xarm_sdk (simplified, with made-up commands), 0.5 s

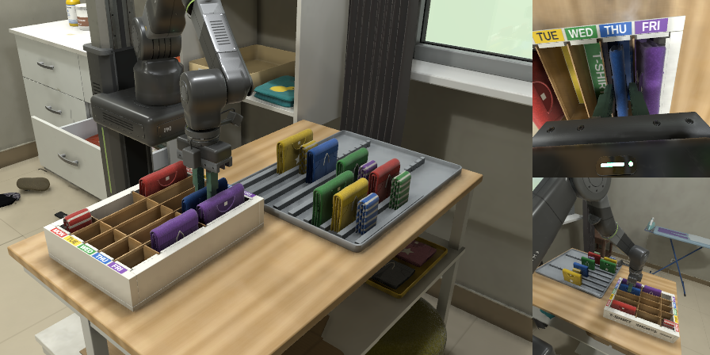R 565 -283 91, 0 0 -100, 100 6 0, 24. Base. Camera 1324 -944 638, -59 66 -45, 74 67 1
arm.set_servo_cartesian([564.5, -283.2, 91.2, -179.7, 0.0, 93.6])
arm.set_gripper_position(183)
base.move(0.0, 0.0, 0.0)

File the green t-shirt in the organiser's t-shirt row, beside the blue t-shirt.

arm.set_servo_cartesian([565.9, -280.8, 110.1, -179.8, 0.0, 93.6])
arm.set_gripper_position(266)
base.move(0.0, -0.1, 0.0)
